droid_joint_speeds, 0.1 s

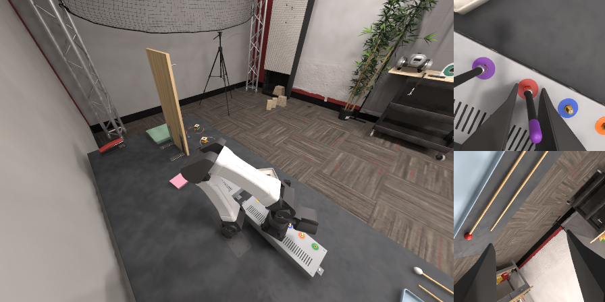R joints -9 -27 125 35 81 30, 363 -298 176, 74 4 -67, 37 81 46, 75. L joints 53 -26 143 59 108 -104, 241 214 62, 29 13 -95, 39 -92 -1, 24. Camera -112 70 656, 44 63 -64, 82 -57 0

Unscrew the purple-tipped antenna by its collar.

[0.00, 0.00, 0.00, 0.00, 0.00, 0.00, 0.00, -0.01, 0.00, 0.00, 0.05, 0.01, 0.01, 1.00]
